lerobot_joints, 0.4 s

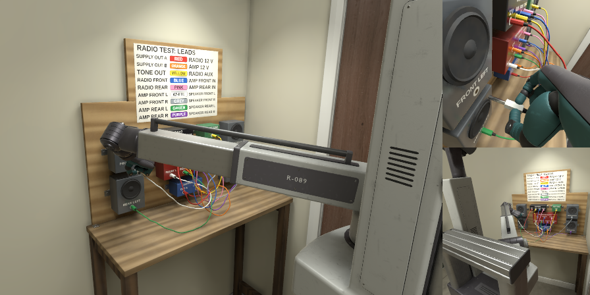R joints -40 95 257 -45 -93 127, 732 384 1069, 46 8 -89, 16 -99 0, 0, tips 17 36 105, 19 57 103, 7 32 69, -8 29 63, -17 31 55. Torso joints 679. Base. Camera -273 644 1419, 83 -50 -24, -51 -86 2
{"j1.pos": -40.3, "j2.pos": 94.8, "j3.pos": 257.4, "j4.pos": -44.7, "j5.pos": -93.2, "j6.pos": 127.4, "grip.pos": 0, "thumb_x.pos": 17.2, "thumb_y.pos": 36.3, "thumb_z.pos": 105.3, "index_x.pos": 19.5, "index_y.pos": 57.1, "index_z.pos": 102.6, "middle_x.pos": 6.9, "middle_y.pos": 31.7, "middle_z.pos": 68.7, "ring_x.pos": -7.9, "ring_y.pos": 28.5, "ring_z.pos": 62.9, "little_x.pos": -17.4, "little_y.pos": 30.9, "little_z.pos": 55.3, "t1.pos": 678.9, "forward.pos": 0.0, "left.pos": 0.0, "turn_left.pos": 0.0}

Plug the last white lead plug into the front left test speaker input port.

{"j1.pos": -40.1, "j2.pos": 94.8, "j3.pos": 265.0, "j4.pos": -44.9, "j5.pos": -93.9, "j6.pos": 128.2, "grip.pos": 0, "thumb_x.pos": 19.3, "thumb_y.pos": 49.3, "thumb_z.pos": 95.4, "index_x.pos": 22.3, "index_y.pos": 45.0, "index_z.pos": 94.6, "middle_x.pos": 6.9, "middle_y.pos": 32.7, "middle_z.pos": 69.7, "ring_x.pos": -8.0, "ring_y.pos": 28.7, "ring_z.pos": 61.8, "little_x.pos": -17.0, "little_y.pos": 30.9, "little_z.pos": 55.7, "t1.pos": 679.0, "forward.pos": 0.0, "left.pos": 0.0, "turn_left.pos": 0.0}
